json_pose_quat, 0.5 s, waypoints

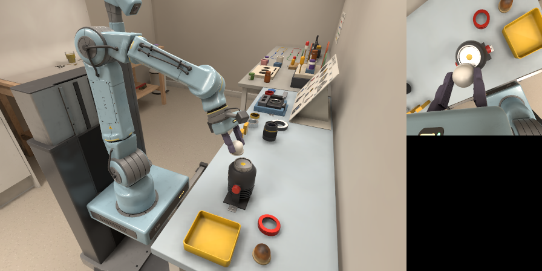R 420 56 171, 49 -14 -86, -28 -96 -1, 37. Camera 567 -452 538, -36 77 -53, 90 43 0
{"arm": {"position": [0.420, 0.056, 0.171], "rotation": [0.034, 0.955, -0.136, 0.263], "gripper": 0.037}}

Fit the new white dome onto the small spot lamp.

{"arm": {"position": [0.448, 0.037, 0.163], "rotation": [0.028, 0.958, -0.099, 0.268], "gripper": 0.036}}
